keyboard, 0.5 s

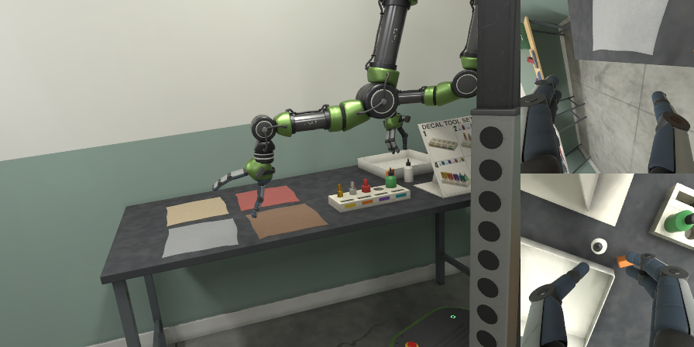R 558 380 1647, 14 97 -19, -79 -1 -62, 52, tips 0 -35 145, 12 34 146, -12 34 147. L -119 361 1132, -71 70 -5, 70 71 6, 126, tips 0 75 145, 12 -74 147, -12 -74 147. Base. Camera 1331, -3 25 97, 99 12 0

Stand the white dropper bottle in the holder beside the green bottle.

R> d22 f23 s7 e9
